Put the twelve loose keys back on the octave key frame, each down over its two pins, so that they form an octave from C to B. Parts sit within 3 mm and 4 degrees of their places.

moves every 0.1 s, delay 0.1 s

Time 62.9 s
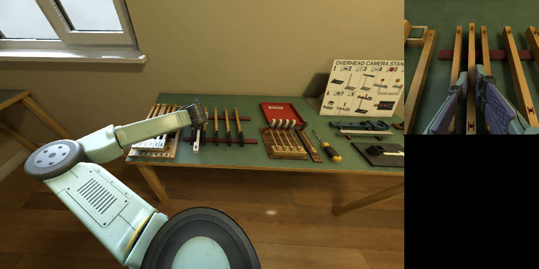C547 R497615385504571571600500495012e420569290

R492472500
R483474501
R468480502
R457486502
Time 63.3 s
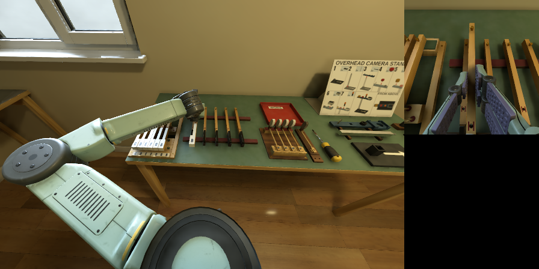C547 R488604386503571571600500495012e417564284

R453495502e487501467
R451501503
R460505502
R469508501
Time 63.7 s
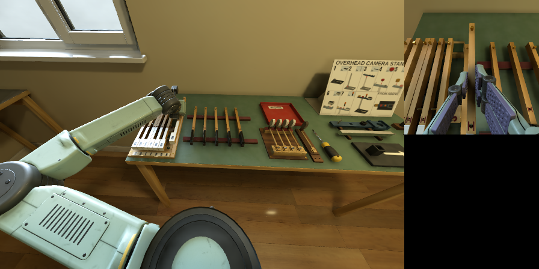C547 R469604387504571571600500495012e412566271

R482510501
R494510500
R499506500
hold
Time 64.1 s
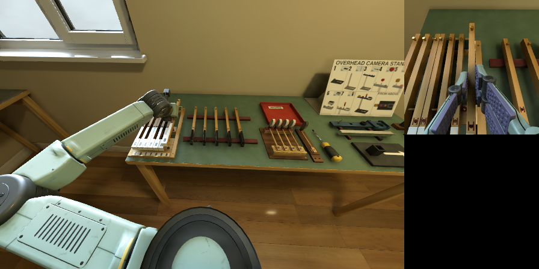C547 R464607387504570571600500495012e411569268

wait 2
R500502500
R500504500
R501505500
R501505500
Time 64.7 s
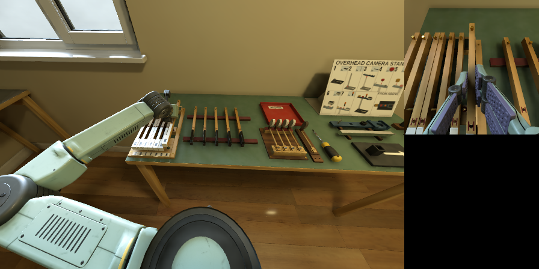C547 R464608387504571571600500495012e411569269

R500505500
R500505500
R500505500
R500505500
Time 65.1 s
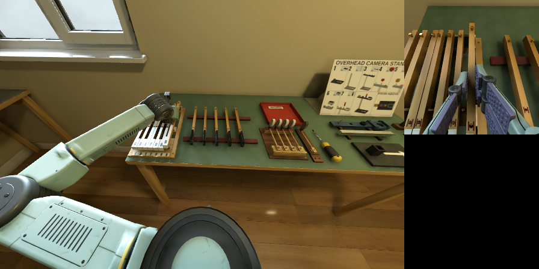C547 R464611387504571571600500495012e411571269

R500505500
R500505500
R500505500
R500505499
